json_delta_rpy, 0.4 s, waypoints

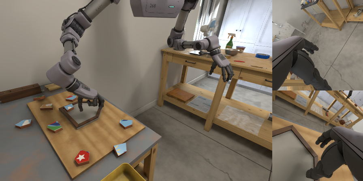R 268 -467 74, 0 0 -100, 1 100 0, 75, tips 15 2 124, 25 91 126, 5 91 125, -11 40 66, -27 37 60. L 306 321 161, -2 19 -98, -100 -2 1, 96, tips 15 12 123, 26 -105 124, 5 -106 125, -16 -106 122, -40 -102 103. Base. Camera 905 -487 485, -82 34 -46, 37 93 3

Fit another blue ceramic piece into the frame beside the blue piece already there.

{"right": {"position": {"x": 113.2, "y": 120.0, "z": -3.6}, "rotation": {"roll": 0.4, "pitch": -0.5, "yaw": -18.4}, "thumb": {"thumb_x": 0.1, "thumb_y": 0.3, "thumb_z": 0.0}, "index": {"index_x": 0.0, "index_y": 0.2, "index_z": 0.0}, "middle": {"middle_x": 0.0, "middle_y": 0.2, "middle_z": 0.0}, "ring": {"ring_x": -0.2, "ring_y": 0.2, "ring_z": -0.7}, "little": {"little_x": -0.1, "little_y": -0.1, "little_z": -0.2}}, "left": {"position": {"x": 0.1, "y": 0.2, "z": 0.1}, "rotation": {"roll": -0.1, "pitch": 0.0, "yaw": 0.0}}}
